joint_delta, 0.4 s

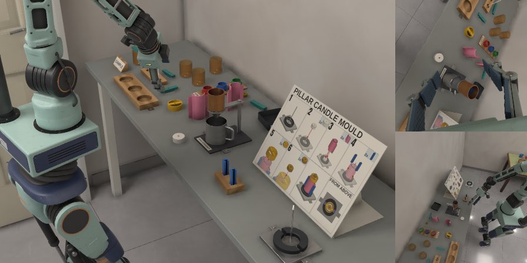R joints -22 -6 -46 145 -122 -34 -21, 399 -14 305, 50 36 -79, 62 50 61, 92. Torso joints 419. Base. Camera -536 -1327 1078, 54 66 -53, 77 -64 -2

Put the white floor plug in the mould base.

R470606557503644587793471
